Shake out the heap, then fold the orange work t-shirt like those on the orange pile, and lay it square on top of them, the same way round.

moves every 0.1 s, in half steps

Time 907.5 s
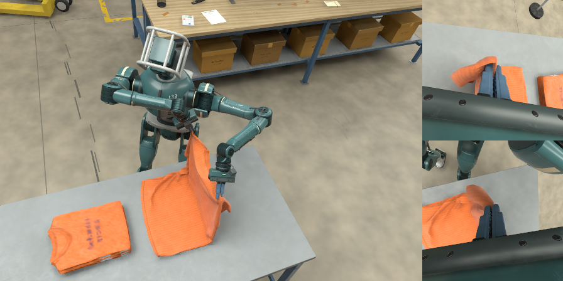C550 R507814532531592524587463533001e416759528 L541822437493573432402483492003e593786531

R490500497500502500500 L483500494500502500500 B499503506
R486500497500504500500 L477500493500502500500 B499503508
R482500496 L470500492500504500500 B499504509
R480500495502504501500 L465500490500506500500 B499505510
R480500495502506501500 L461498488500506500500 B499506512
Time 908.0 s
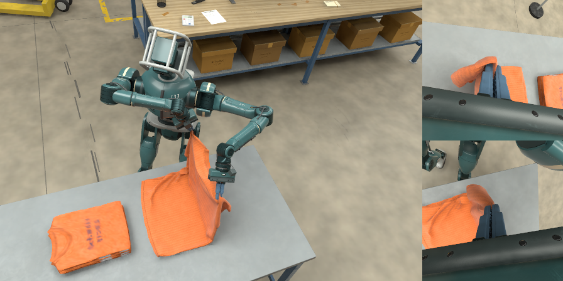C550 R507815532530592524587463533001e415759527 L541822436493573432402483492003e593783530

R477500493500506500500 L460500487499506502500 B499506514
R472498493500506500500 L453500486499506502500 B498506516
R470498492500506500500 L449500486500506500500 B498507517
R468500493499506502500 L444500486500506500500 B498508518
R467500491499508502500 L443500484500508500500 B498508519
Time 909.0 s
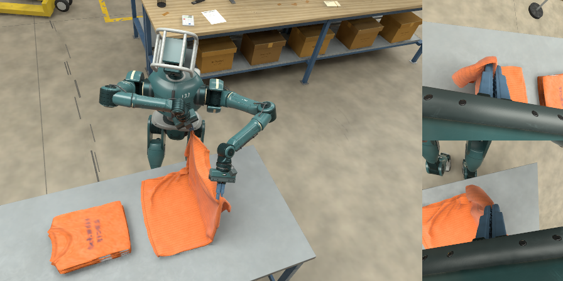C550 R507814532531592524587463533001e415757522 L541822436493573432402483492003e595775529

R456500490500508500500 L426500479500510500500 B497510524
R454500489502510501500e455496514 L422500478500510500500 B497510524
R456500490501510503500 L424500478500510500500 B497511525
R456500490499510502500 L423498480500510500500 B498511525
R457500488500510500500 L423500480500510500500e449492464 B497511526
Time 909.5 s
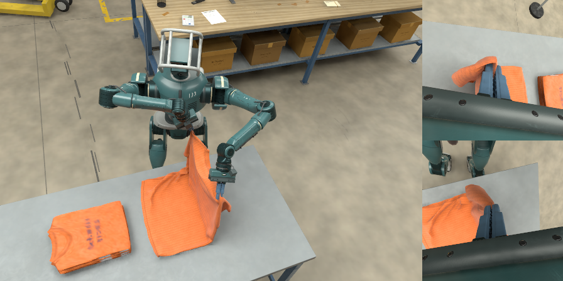C550 R507815532530592524587463533001e416757520 L541822436493573432402483492003e594774529

R457500488500510500500 L422500478498510499500e448492466 B497511526
R454500489500510500500 L422498478498510499500e448496466 B497511525
R456498490500510500500 L424498478499510502500e450500467 B497511525
R456500490500510500500 L424502478500510500500 B497510525
R458500491500508500500 L424500478500510500500 B497510524
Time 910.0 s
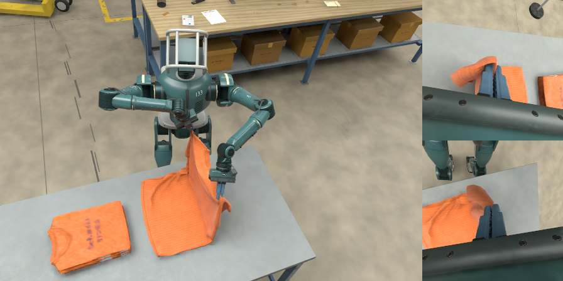C550 R507815532531592524587463533001e415758518 L541822437493573432402483492003e592773531

R458500491500508500500 L426498479500510500500 B498510523
R459500489501510503500 L430500479500510500500 B498510523
R462500491501510503500 L434500481498510499500 B498510523
R464500491500508500500 L435500482498508499500 B497509522
R464500491500508500500 L437498483497508501500 B497509520
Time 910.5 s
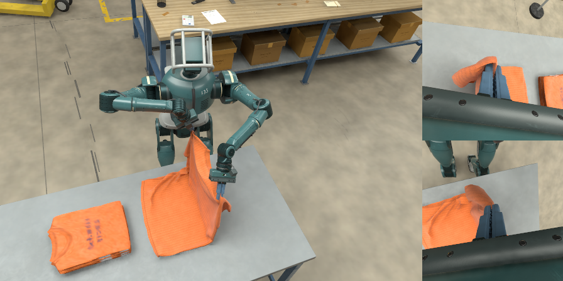C550 R508815532530592524587463533001e416761516 L542822436493573432402483492003e590775533

R464498491500508500500 L439498484499508502500 B498508519
R468500493500508500500 L443500484500508500500 B498508518
R470500492500506500500 L448500484500506500500 B498507517
R472500493500506500500 L452500485498506499500 B498507516
R476500495500506500500e473502514 L457498488498506499500 B499506515
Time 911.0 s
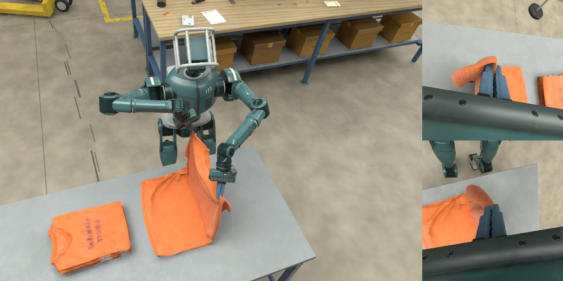C550 R507815532531592524587463533001e415764516 L541822437493573432402483492003e587777536

R478500494 L461500488500506500500 B499506513
R481500493500504500500 L468500489 B499505511
R482500496 L469500491500504500500 B499504510
R486498497500504500500 L474498494 B499503508
R490500497 L480500495 B499503507
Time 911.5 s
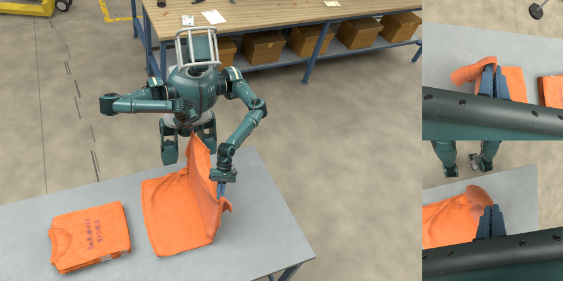C550 R507814532531592524587463533001e415765516 L542822437493573432402483492003e585779537

R493500496 L487502496500502500500 B499502505
R494500499 L493500496 B500502503
R496500500500502500500 L495500497
hold
L500500500
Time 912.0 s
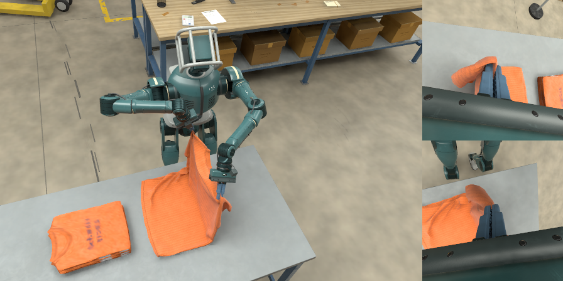C550 R508815532531592524587463533001e416766517 L542822437493573432402483492003e585779538

hold
hold
L500500500
hold
hold
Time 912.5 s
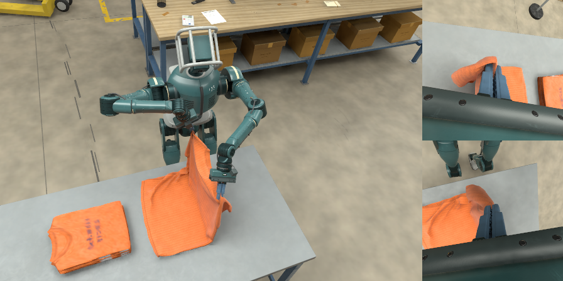C550 R508815532531592524587463533001e416766517 L542822437493573432402483492003e585779538

hold
hold
hold
hold
hold
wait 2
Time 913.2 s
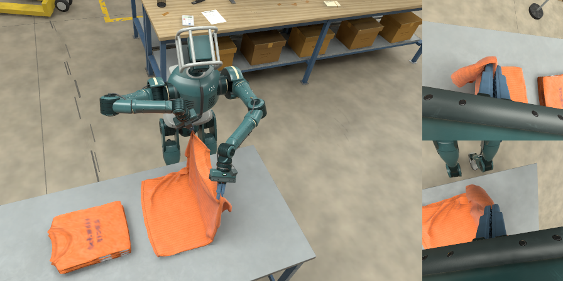C550 R508815532531592524587463533001e416766517 L542822437493573432402483492003e585779538

hold
hold
R515514505 L515514505501500498500
R532528511 L531528510504498497500
R542536514498500499500 L539538510504498495500
R540536513 L539536510504498495500
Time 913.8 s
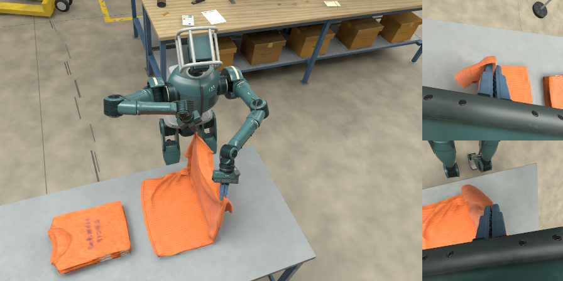C550 R513819534530592524587463534001e421764514 L547827438495574433402485491003e588780539

R538536514498500499500 L537534511504498495500
R538534514498500499500 L536534513504498495500
R540534513 L537536511504498495500
R540534513498502499500 L537536511503498495500
R538536514 L537534511503498495500
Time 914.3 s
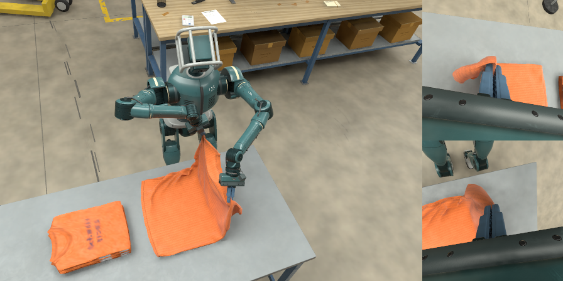C550 R522828537531592523586463534001e435763509 L555835441499577436401489489003e594783540

R538536514498500499500 L537534511504498495500
R538536514498500499500e557490492 L537534511504498495500
R538536514498500499500 L537536511505498494500
R539534512 L536534513
R539536512498500499500 L536534513504498495500
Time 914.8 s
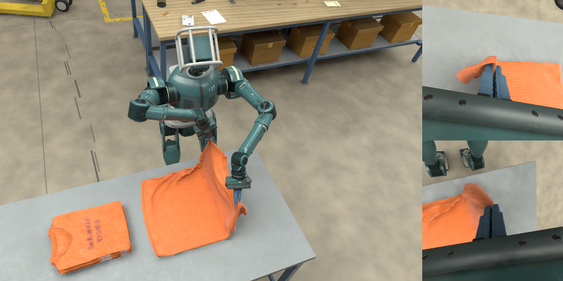C550 R534838541531593521586463534001e450761506 L566845444503579439401494486003e599786542

R538536514 L537534511504498495500
R538536514498500499500 L539534512503498495500
R538536514 L536534513503498495500
R540536515498500499500 L536534513504498495500
R538536514496500498500 L536534513504498495500
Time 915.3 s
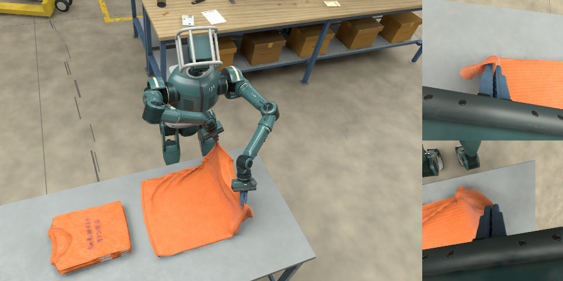C550 R544848545531593520586464535001e466763506 L576854447508581442401499485003e603789544

R538534514 L536534513504498497500
R538534514497502496500 L536534513504498497500
R539536512 L536534513503496499500
R538536514 L534534512504496500500
R538536514496500498500 L534534512504496500500
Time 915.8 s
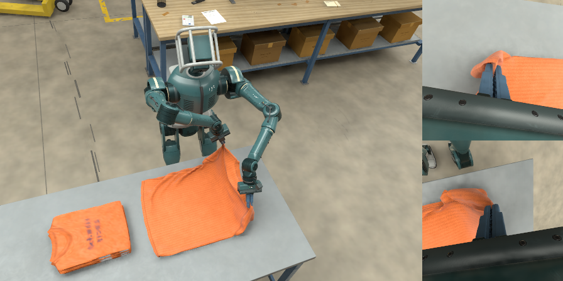C550 R553857548533593518586463535001e481766508 L584863451510582444402500482003e608793546

R538536514 L536532513
R540536515497500496500 L536532513503496499500
R538536514 L536534513505496498500
R536538513499502497500 L534534512
R538536514497502496500e544530515 L536534513503498499500
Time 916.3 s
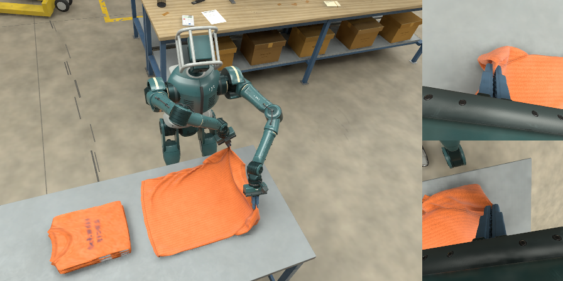C550 R564868552534593516585462536001e494771512 L594872454513584448402502480003e611797548

R540536515e537544507 L536534513503496499500
R538536514497500496500e530556499 L534532512504496500500
R536538513e526562497 L534532512505496498500
R538536514497500496500e526562502 L536534513
R538536514e526562506 L536534513503496499500
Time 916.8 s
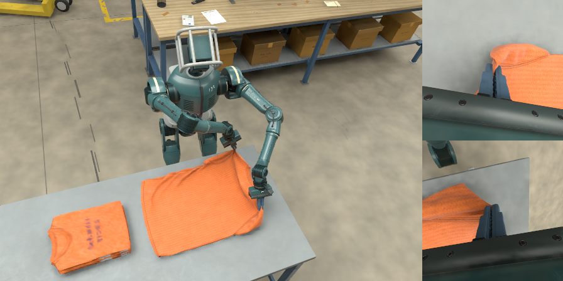C550 R574877556537592514585461536001e502785513 L603881458515586451403504477003e613801549

R537536516497502496500e523566507 L536532513503496499500
R537538516e519568507 L533532514504496500500
R537538516497500496500e521566512 L534532512504496500500
R536534513e517562515 L531532513503496499500e503514504
R522520509e511540510 L521518508e500504500
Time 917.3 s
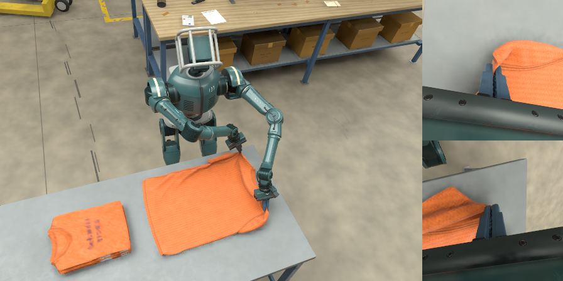C550 R584887560538592512584460537001e508802515 L613890461517588455404505474003e615806551

R507508504 L507506504
R500502500
hold
hold
hold
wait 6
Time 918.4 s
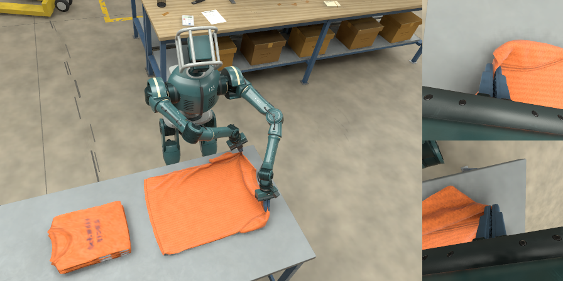C550 R585888560539591512584460537001e508804516 L613891462517587455404505473003e615806551

R508514502500502500500e501522503 L508508502
R517528506e501548507 L516516503502500501500
R522534509e501560512 L522522504
R523532507e501558516 L522520504
R521534508e502558519 L520520505501500498500
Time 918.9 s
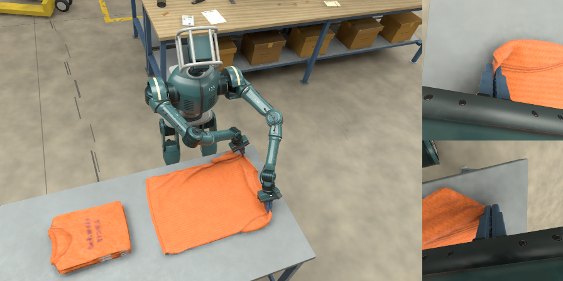C550 R589895561539592512584460536001e509815518 L618895463516588455404504473003e615809552

R519532507e502550519 L518518504
R512520503e500536513 L512512503
Re500512504
hold
hold
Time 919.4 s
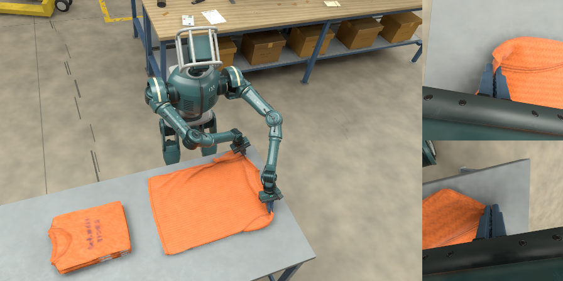C550 R591899562539591511584460536001e509822521 L620897463517588456404505474003e615811552

R502502501500500500528
hold
hold
hold
hold
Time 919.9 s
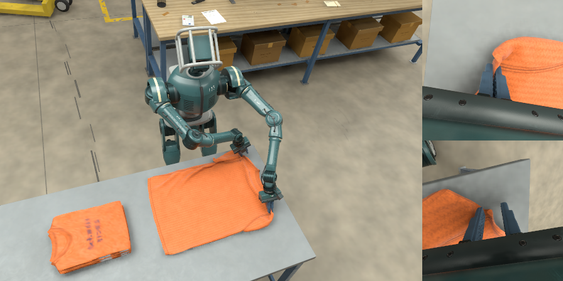C550 R591899562539591511584460536029e509822521 L620897463517588456404505474003e615811552

hold
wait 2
R496462498495496502511e493496492
R493424496491490505526e494474484
R488406492488486505500
R481408489486484506500
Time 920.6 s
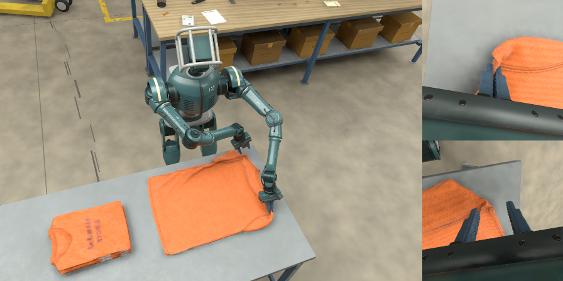C550 R590886561536593509583464543052e508817518 L620897463517588456404505474003e615811552

R471414482485480508500
R459422475486476511500
R448432466488474510500
R441440458488474510500
R434448452490476511500
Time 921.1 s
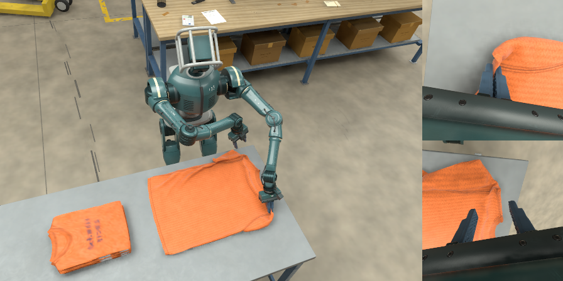C550 R580868555529596504575475561055e502802510 L620897463517588456404505474003e615811552

R433452450491478509500
R432458447491478509500
R431462446491478509500
R429464445492480507500
R428466443490480506500
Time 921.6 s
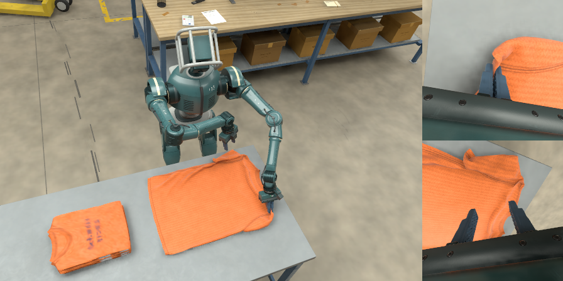C550 R561855540521598500561487578055e485793502 L620897463517588456404505474003e615811552

R429470441489480508500
R429472441491478509500
R430474439493476510500
R430476439494474508500
R430478437496474509500
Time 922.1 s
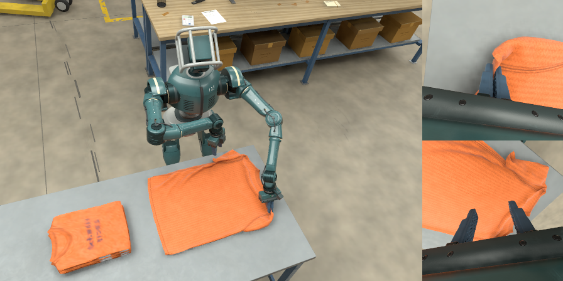C550 R542847524514599496544498590055e465787497 L620897463517588456404505474003e615811552

R433478436498472508500
R434478434501472507500e423490503
R434480434501472507500
R435482433501472507500
R438482432501472507500
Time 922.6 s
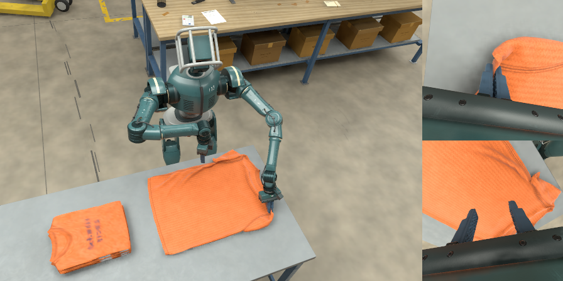C550 R526842509510600498522500598055e445786498 L620897463517588456404505474003e615811552

R439484428499472506500
R439486428499472506500
R439490428501472507500
R440492426501472507500
R441494425499472506500
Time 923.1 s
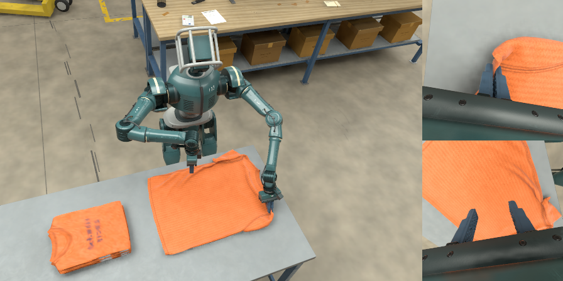C550 R510839490504600500497500600055e432788501 L620897463517588456404505474003e615811552

R446496429499474506500
R464498456500484504500
hold
hold
R502500501
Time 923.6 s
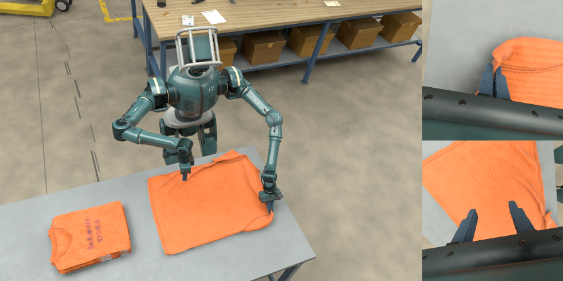C550 R500838478501600501482499598055e429789502 L620897463517588456404505474003e615811552

hold
L499500497500502500500 B500499501
L498500495 B501497504
L495500493500502500500 B501495508
L493500492500504500500 B502493511
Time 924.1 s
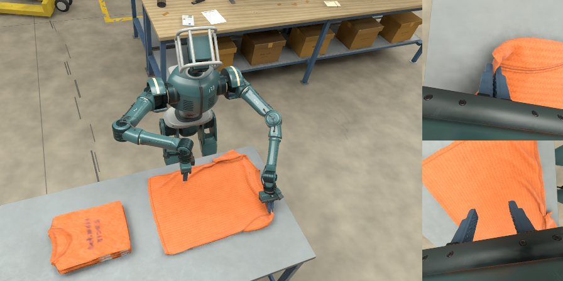C550 R501838478500600500481500598055e429789500 L620897463517588456404505474003e614811552

L492500489500506500500 B502491513
L491500487500506500500 B502489515
L487500485500506500500 B502487517
L486500484500508500500 B503486519
L486500482500508500500 B504485521
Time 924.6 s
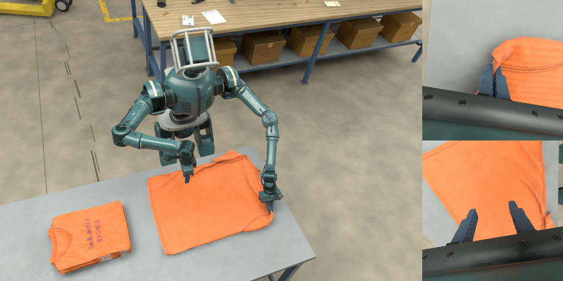C550 R503838475500600500476500597055e430789493 L620897463516588456404505474003e609813553

L486502482500508500500 B504484522
L485500481498508499500 B503484522
L485498481498508499500 B503484522
L485498481500508500500 B503485522
L486502482500508500500 B504485522
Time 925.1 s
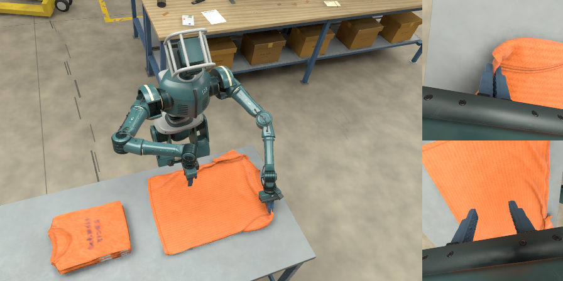C550 R506838470500600500468500595055e432789482 L620897463516588455404505474003e602816554

L486502482501508498500 B503486520
L487500485500508500500 B503486519
L489498486500506500500 B502488517
L492500489500504500500 B502490515
L492502489500504500500 B502492511
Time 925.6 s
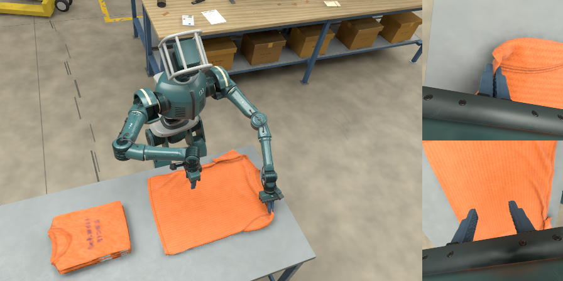C550 R509838467500600500462500593055e434789474 L620897463517588456404505473003e596818555

L496500494 B502494509
L498498495500502500500 B501496506
L499498497
hold
hold
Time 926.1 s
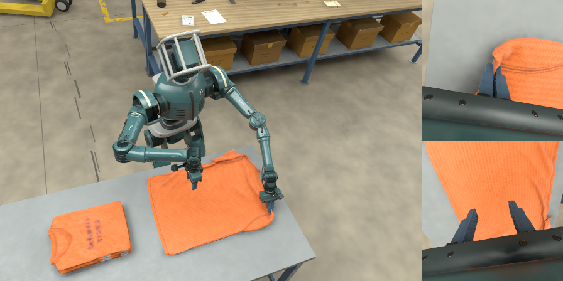C550 R510838466500600500460500592055e435789472 L620897464516588456404505473003e594819554

hold
L500500500
R500504500
R500510500e500510500 L500498500e505502503
R500518500e500518500 Le509504504
R500522500e500524500 Le511506505
